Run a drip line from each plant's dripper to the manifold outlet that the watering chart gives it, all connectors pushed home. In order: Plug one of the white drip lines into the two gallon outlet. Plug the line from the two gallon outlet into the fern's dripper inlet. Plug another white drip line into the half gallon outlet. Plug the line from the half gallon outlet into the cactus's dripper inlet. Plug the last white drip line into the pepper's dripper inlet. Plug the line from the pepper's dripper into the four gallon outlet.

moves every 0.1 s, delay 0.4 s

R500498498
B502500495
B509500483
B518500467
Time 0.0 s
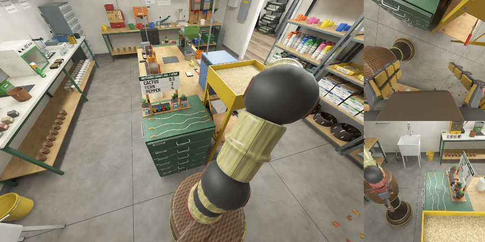C549 R600643377500600501577499564132e544535297

B526500451
B532500439
B536500432
B537500429
B536500430
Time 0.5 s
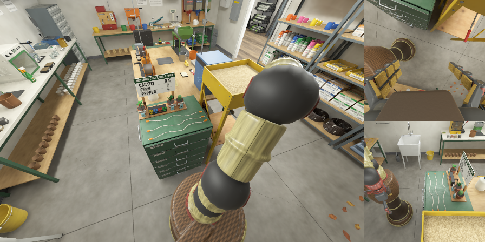C549 R599642378500600501577500564132e544535298

B533500436
B528500446
B521500460
B513500477
hold
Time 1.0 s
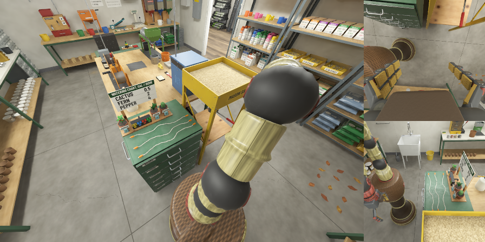C549 R600643377500600500577500564132e546535296

hold
hold
hold
hold
R486502500
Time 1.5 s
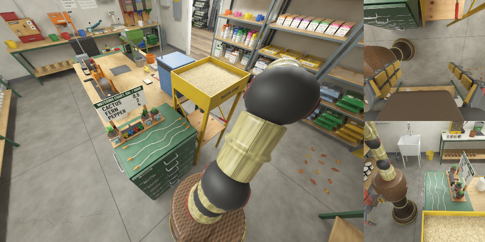C549 R600643376500600500577500564132e545535295

R473505498
R459507497500499500500
R450509496500498500500
R446511496
R445511497
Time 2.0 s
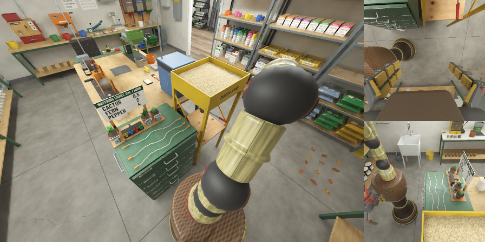C549 R596644377500600500577500564132e543535296

R445511498500498501500
R445512498
R444512498500498501500
R444512498
R443511497500498501500
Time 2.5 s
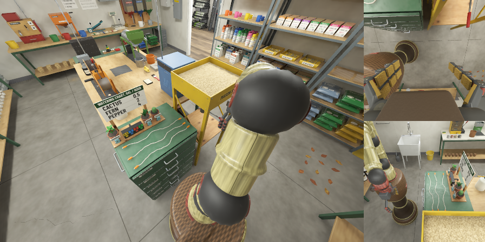C549 R570649377501600500576499565132e536533290

R444511497
R444512497501498502500
R444512498
R444511498500498502500
R444511498
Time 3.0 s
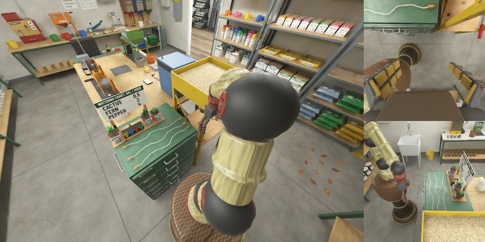C549 R541656376502600500573499568132e530533287

R444512499500498501500
R444512498
R444512498
R444512499500498502500
R444512499
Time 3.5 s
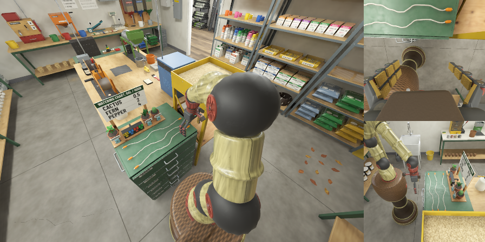C549 R512663375501600500572499570132e526534290

R444512499500498502500
R444512499
R444512499500498502500
R444512499
R444512499500498501500
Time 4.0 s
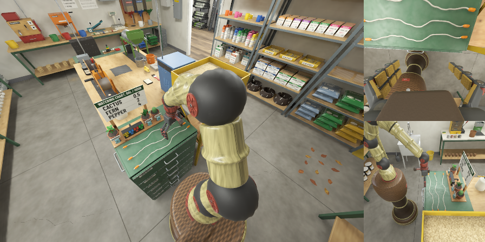C549 R482670374502600500570499571132e518537298

R445512499
R445512499
R445512499500498502500
R445512499
R446511500
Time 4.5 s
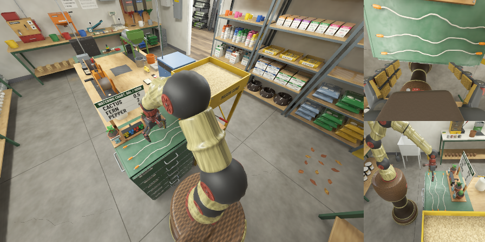C549 R453677373502600500568499574132e504542306

R448510500500499501500
R458508500500498501500
R470507500
R485502501
hold
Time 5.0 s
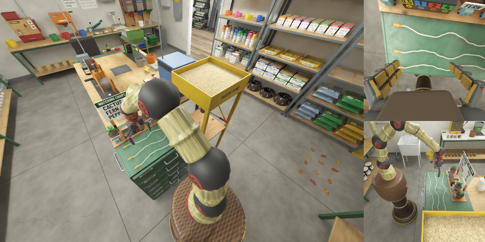C549 R424683372501600500566499575132e487551313

hold
hold
hold
hold
hold
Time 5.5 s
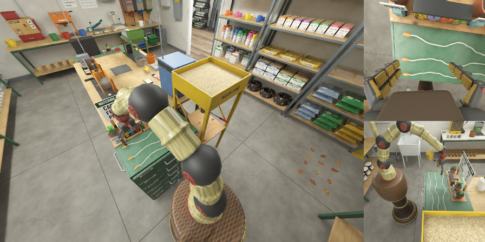C549 R414686372501600500565500576132e479556316

R502498500
hold
hold
R502498500
hold
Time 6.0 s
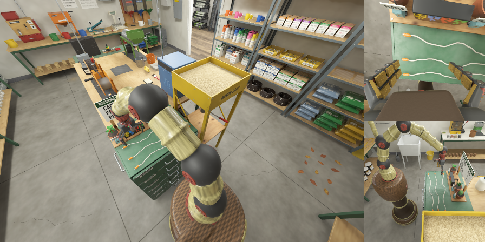C549 R413686372500600500565500576132e479556316

R500499501500498500460
R497501501500494500460
R494503501500490501460
R492504501500486501500
R491505501500483500460
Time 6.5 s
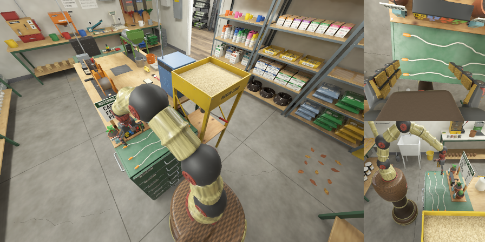C549 R413686373500600500565500576132e479556316

R490506501500482500460
R490507501500481501460
R490506501500481501460
R490506502500482500460
R490506502500482500460
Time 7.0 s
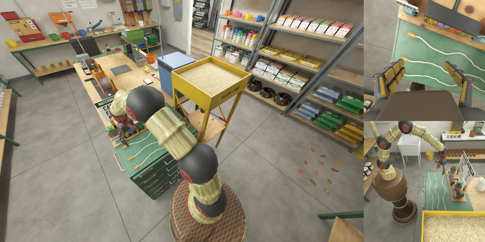C549 R409689373501600500546500589109e476559317

R490507501500482501460
R489506501500481501467
R490506502500481501500
R489505502501482501500
R490506501500482500500
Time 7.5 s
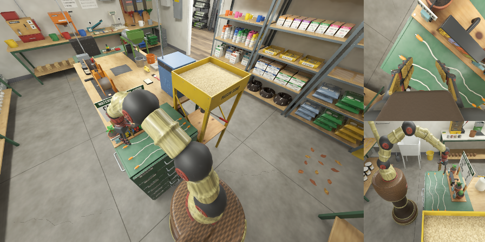C549 R403693374501600500513500599063e471564319

R489506501500482500500
R490506502500481501500
R490506502500481501500
R490506501500482500500
R490506501500483500500
